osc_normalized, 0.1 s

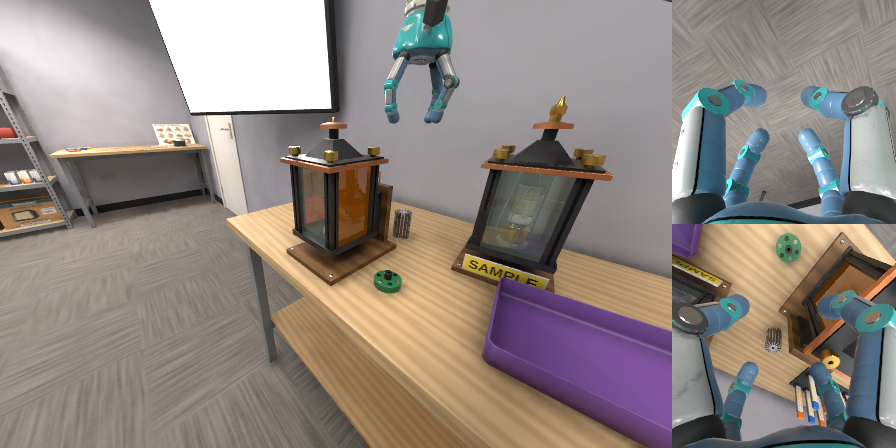R 440 -372 1086, 1 0 -100, 100 4 1, 72, tips 0 -43 123, 42 0 123, 0 42 123, -42 0 123. L 272 331 1095, 0 1 -100, -90 -44 -1, 41, tips 0 27 123, 27 0 123, 0 -27 123, -27 0 123. Base. Head -31 24. Camera 155 -48 1074, 78 -48 -41, -52 -85 0

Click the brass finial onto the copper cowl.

[-0.035, -0.017, -0.011, 0.000, 0.000, 0.000, -0.14, 0.000, 0.000, 0.000, 0.000, 0.000, 0.000, 0.000, 0.000, 0.000, 0.000, 0.000, 0.000, 0.000, 0.000, 0.000, 0.000, 0.000, 0.000, 0.35, 0.000, 0.000, 0.000, 0.000, 0.000, 0.000, 0.000, 0.000, 0.000, 0.000, 0.000, 0.000, 0.000, 0.000, 0.000, 0.000, 0.000]
